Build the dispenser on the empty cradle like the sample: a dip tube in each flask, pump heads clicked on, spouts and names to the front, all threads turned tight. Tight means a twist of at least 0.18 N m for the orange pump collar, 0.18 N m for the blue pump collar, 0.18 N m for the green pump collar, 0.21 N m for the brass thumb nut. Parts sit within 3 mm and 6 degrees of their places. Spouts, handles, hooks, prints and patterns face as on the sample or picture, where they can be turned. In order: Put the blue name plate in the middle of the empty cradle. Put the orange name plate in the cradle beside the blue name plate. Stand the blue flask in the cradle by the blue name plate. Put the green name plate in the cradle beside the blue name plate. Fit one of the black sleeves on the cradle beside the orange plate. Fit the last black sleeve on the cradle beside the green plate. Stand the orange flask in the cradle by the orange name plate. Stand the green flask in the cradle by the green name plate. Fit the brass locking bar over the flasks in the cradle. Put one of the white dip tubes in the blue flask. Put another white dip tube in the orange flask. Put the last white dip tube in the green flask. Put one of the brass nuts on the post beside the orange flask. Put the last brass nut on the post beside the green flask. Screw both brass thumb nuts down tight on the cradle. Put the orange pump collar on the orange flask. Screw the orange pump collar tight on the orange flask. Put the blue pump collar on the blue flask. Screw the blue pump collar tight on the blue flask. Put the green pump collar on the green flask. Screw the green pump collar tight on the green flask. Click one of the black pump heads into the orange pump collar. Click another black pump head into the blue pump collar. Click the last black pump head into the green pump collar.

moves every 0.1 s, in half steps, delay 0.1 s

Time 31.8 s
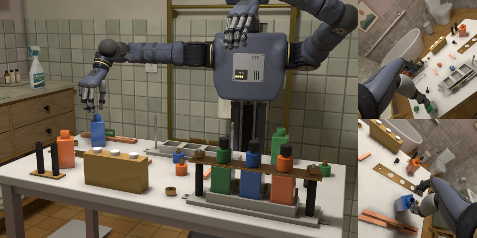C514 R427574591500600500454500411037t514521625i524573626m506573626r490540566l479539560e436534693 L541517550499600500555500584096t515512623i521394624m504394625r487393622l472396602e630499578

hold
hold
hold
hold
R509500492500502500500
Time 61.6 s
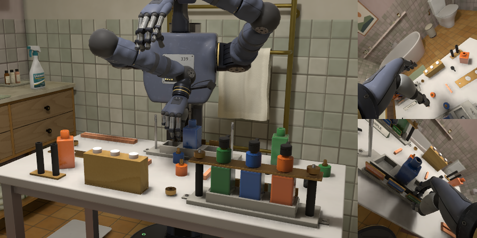C514 R498596577498600496465496406020t515530624i524564625m506565626r490540566l478539560e438518578 L479517534500600500548500588096t515512623i521394624m504394625r487393622l472396602e565498569

R498468499t500494500i500506500m500508500e496474507 L533514501500502500500
R498446499m500506499 L561524501
R498428499m500502499 L586534503500504500500
R486416491 L597538504500506500500
R471412479500498500500m500499500 L598540503e596538521
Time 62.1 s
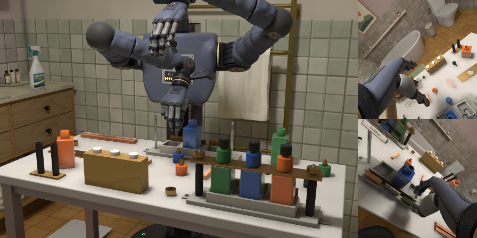C514 R498585577499600496465496406031t515524624i524570625m506571625r490540566l478539560e435511580 L491522534500600500549500587096t515512623i521394624m504394625r487393622l472396602e577503569

R453422466 L596540503500504500500e594536530
R436436458500498500500 L594540505501506498500
R425454449502496501500 L596540503501506498500
R420468443502496501500 L598540503502504501500
R416482442500496500500e409510545 L598540503502504501500
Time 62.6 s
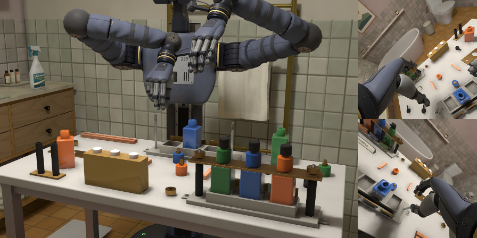C514 R484565567499600497467496406031t515524624i524570625m506570625r490540566l478539560e414503589 L518533535500600499553500585096t515512623i521394624m504394625r487393622l472396602e603514577

R416492442500496500500e415514547 L598540503501504498500
R416498442e425520545 L598540503501506498500
R416504442500498500500e436526541 L597540504500506500500
R416510442501496498500e440528542 L598540503500504500500
R416514442 L598540503500504500500
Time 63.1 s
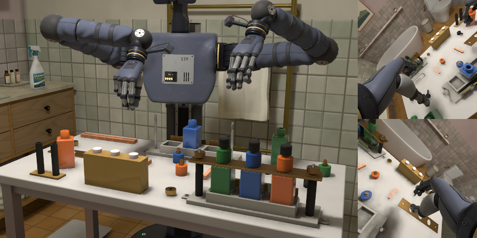C514 R461563551499600498470497405031t515524624i524570625m506570625r490540566l478539560e392508601 L545544536500600500557500582096t515512623i521394624m504394625r487393622l472396602e622526595

R414516441500496500500 L598540503500504500500
R416518442 L598540503501504498500
R417520443500498500500 L596540503501504498500
R417524443500496500500e478520521 L588538502500504500500
R417526443500496500500 L568528502500504500500
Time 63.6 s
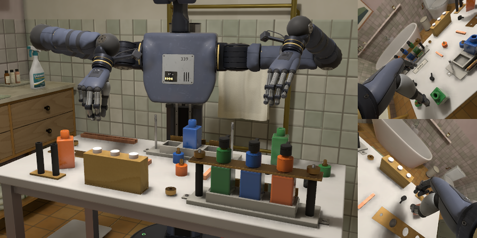C514 R438568535500600499473499404031t515524624i524570625m506570625r490540566l478539560e381516610 L571555536500600500561500580096t515512623i521394624m504394625r487393622l472396602e633532614

R419528444500496500500 L543518501
R421530446 L518508500
R425528449500498500500 L506502499
R443520462
R465514477
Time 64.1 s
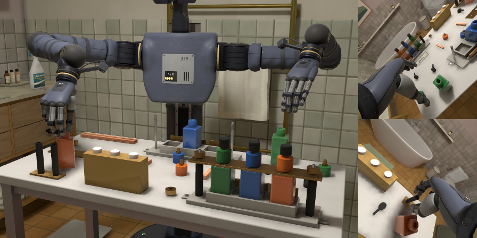C514 R416576520500600500477500403031t515524624i524570625m506570625r490540566l478539560e377522612 L582560537500600500562500579096t515512623i521394624m504394625r487393622l472396602e636533621

R486506489
hold
R500498500
hold
R500500500
R501510498500498500500
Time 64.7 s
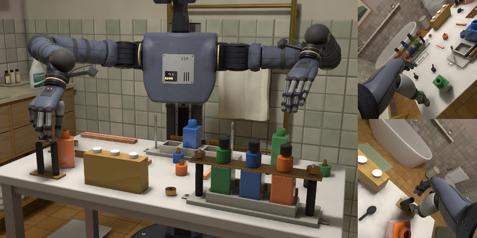C514 R412578517500600500477500403031t515524624i524570625m506570625r490540566l478539560e377523612 L582560537500600500562500579096t515512623i521394624m504394625r487393622l472396602e636533621

R501524496
R500534497e505506491
R501538498
R500530500
R500520500
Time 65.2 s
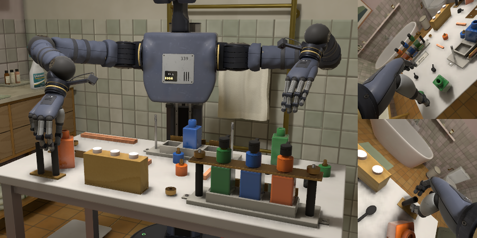C514 R412584516500600500478500403031t515524624i524570625m506570625r490540566l478539560e378525611 L582560537500600500562500579096t515512623i521394624m504394625r487393622l472396602e636533621

R500508500
hold
hold
Rt500503500i500497500m500496500
Rt500504500i500496500m500495500
Ri500496500
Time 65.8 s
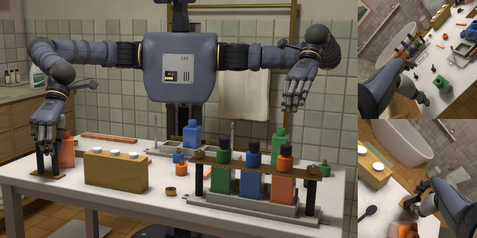C514 R412587516500600500478500403031t515524624i524570625m506570625r490540566l478539560e378526610 L582560537500600500562500579096t515512623i521394624m504394625r487393622l472396602e636533621

Rt500503500i500496500m500495500
Rt500503500i500496500m500495500
Ri500496500m500495500
Rt500503500i500496500m500495500
Rt500503500i500496500m500495500
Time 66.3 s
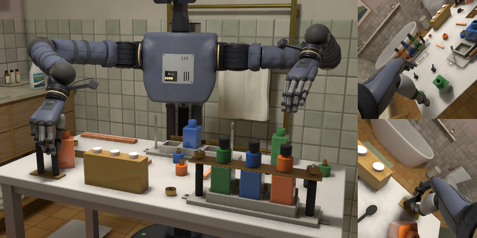C514 R412587516500600500478500403018t515529624i524563625m506562625r490540566l478539560e378526610 L582560537500600500562500579096t515512623i521394624m504394625r487393622l472396602e636533621

Rt500503500i500495500m500495500
Rt500501500i500495500m500495500
Rt500499500i500497500m500501500
Rt500506498i499499499m500498498
Rt501513497i499497499m500496498r500500497l501500498
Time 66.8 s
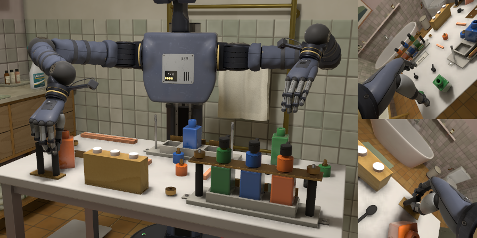C514 R412587516500600500478500403013t515529625i524558626m506557626r490540566l478539560e378526610 L582560537500600500562500579096t515512623i521394624m504394625r487393622l472396602e636533621

Rt501514496i499496498m500494497
R499498502t501510497m500495498r500500497l501501497
R499486502t500508498r500500497l501500497
R500468500m499495498r500500497
R500450500t500509498r500500497l500500498
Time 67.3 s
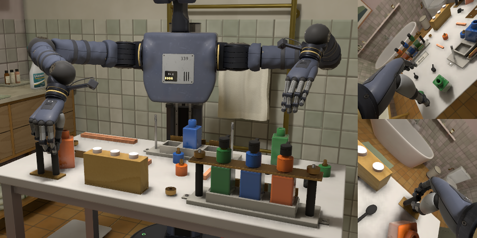C514 R412586516500600500478500403011t516532624i524559625m507557625r490540562l479539556e378526611 L582560537500600500562500579096t515512623i521394624m504394625r487393622l472396602e636533621

R503438500r500500497l500500498
R513444503502496501500
R531456507500492500500r500501497l500501498e507476498
R558466514500482500500
R582466520500474500500
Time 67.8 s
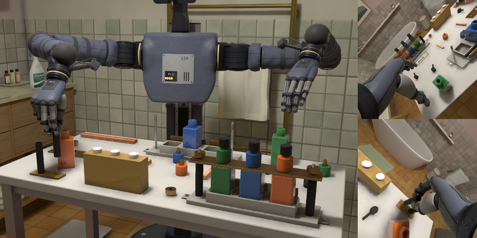C514 R415572517500600500481500402011t516532624i524559625m506556625r491540559l479539553e378520611 L582560537500600500562500579096t515512623i521394624m504394625r487393622l472396602e636533621

R595470523500470500500r499501499l500501499
R598476523500470500500e518484481
R600480522501468498500e523480478
R599482524501468498500r500501499l500501499
R601484525500468500500
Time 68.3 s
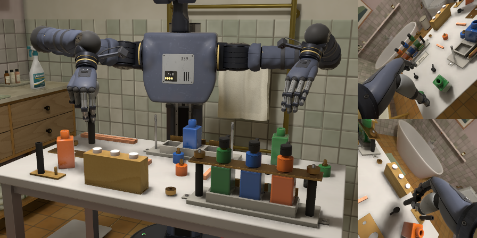C514 R440565523500600500508500400011t516532624i524559625m506556625r490542557l478541552e383516607 L582560537500600500562500579096t515512623i521394624m504394625r487393622l472396602e636533621

R601484525500468500500
R599484524501468498500
R600486522501470498500e539488468
R602486524500470500500e546484465
R602486524500468500500e549488465
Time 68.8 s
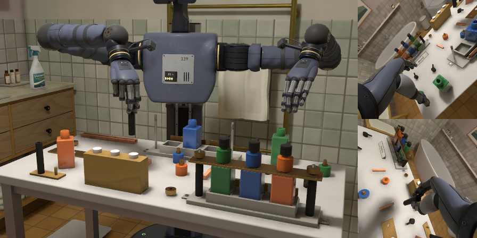C514 R467560529500600500537500407011t516532624i524559625m506556625r490542556l478542551e392513598 L582560537500600500562500579096t515512623i521394624m504394625r487393622l472396602e636533621

R601488525500468500500e551492466
R599490524501468498500e553496466
R599490524501468498500e558498467
R602490524500468500500e562498468
R602488524500468500500e566500469
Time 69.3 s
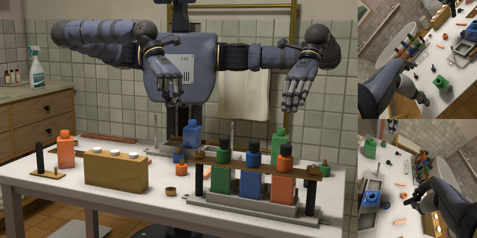C514 R495557536500600500563501422011t516532624i524559625m506556625r490542556l478542551e407511589 L582560537500600500562500579096t515512623i521394624m504394625r487393622l472396602e636533621

R601488525498468499500e570502472
R599490524498468499500e573504474
R599490524501470498500e579506476
R598492523501470498500e578508481
R590494522500472500500
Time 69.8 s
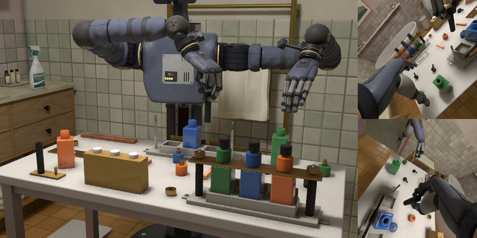C514 R523554542499600500583501445011t516532624i524559625m506556625r490542556l478542551e427511581 L582560537500600500562500579096t515512623i521394624m504394625r487393622l472396602e636533621

R567494516500478500500
R541496510498486499500t499510497r500501500
R516498505
R503500503
hold
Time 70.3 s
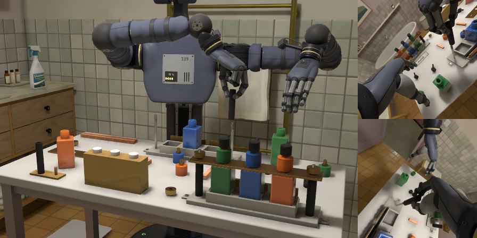C514 R539553546499600500592501460010t515532624i524559625m506557625r490543556l478542551e441513579 L582560537500600500562500579096t515512623i521394624m504394625r487393622l472396602e636533621

R500500500
Rt500510497i499495498 L500500500
R503504497t500511497
R505508497
R505512497
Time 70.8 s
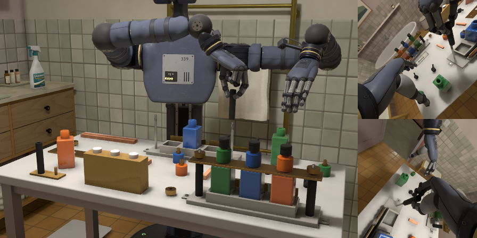C514 R539554546500600500592500460010t515532624i524558625m506557625r490543556l478542551e441514579 L582560537500600500562500579096t515512623i521394624m504394625r487393622l472396602e636533621

R503512497
R501514498
R500512500
Rt501512497i499494499m500495498
R498510499t501513496i499494498m500494498
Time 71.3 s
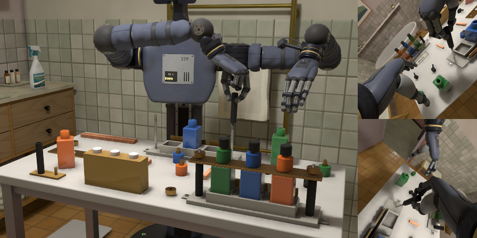C514 R540556545500600499592500460010t515532624i524558625m506556625r490543556l478542551e442515578 L582560537500600500562500579096t515512623i521394624m504394625r487393622l472396602e636533621

Ri499493498
hold
hold
R498504499
R498496499
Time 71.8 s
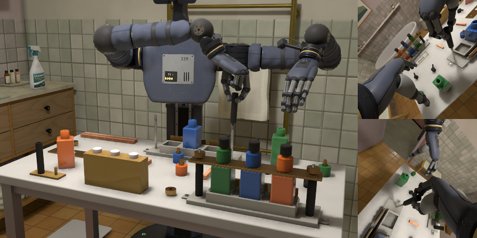C514 R540556545500600499592500460009t515533624i524558625m506557625r490543556l478542551e442515578 L582560537500600500562500579096t515512623i521394624m504394625r487393622l472396602e636533621

R498490499
R498486499
R499490502
Rt501510497i498494498
Rt501508498i498495499m500495498
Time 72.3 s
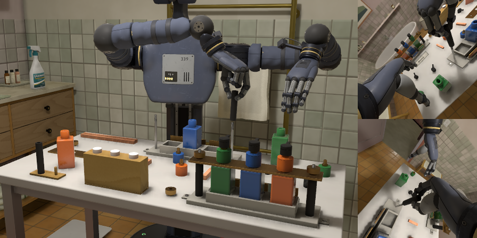C514 R540554545500600500592500460010t515533624i524558625m506557626r490543556l478542551e442514579 L582560537500600500562500579096t515512623i521394624m504394625r487393622l472396602e636533621

hold
Ri499495498
R500502497
R498506496
R498510496
